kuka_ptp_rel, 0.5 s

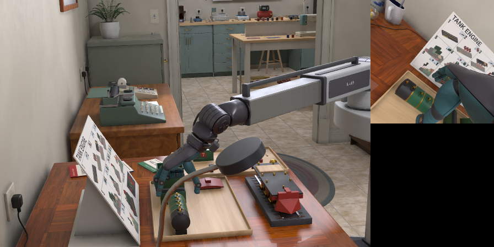R joints -27 88 327 -24 -59 42, 869 358 108, 0 0 -100, 99 -13 0, 93, tips 15 -7 122, 23 102 119, 6 101 123, -8 31 79, -18 32 71. Torso joints 586. Base. Camera 1125 1626 659, -21 -94 -26, -97 23 -3

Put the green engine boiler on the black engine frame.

PTP_REL {A1 0.00, A2 -2.82, A3 1.8, A4 -0.73, A5 2.57, A6 1.37}
GRIP(70.8)
SET_thumb({thumb_x 0.2, thumb_y 8.9, thumb_z 0.1})
SET_index({index_x -0.1, index_y -6.1, index_z 1.9})
SET_middle({middle_x 0.9, middle_y -8.5, middle_z 0.6})
